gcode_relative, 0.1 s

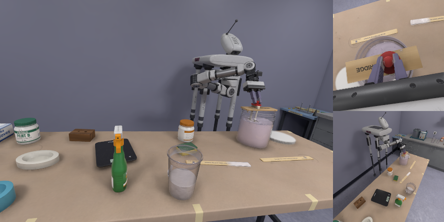R 713 -78 262, 57 0 -82, 0 -100 1, 21. Base. Camera 1499 -727 421, -95 15 -28, 14 99 6

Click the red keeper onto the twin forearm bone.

G91 G1 X0.0 Y0.0 Z0.0 A0.0 B0.0 C0.0 S0.0
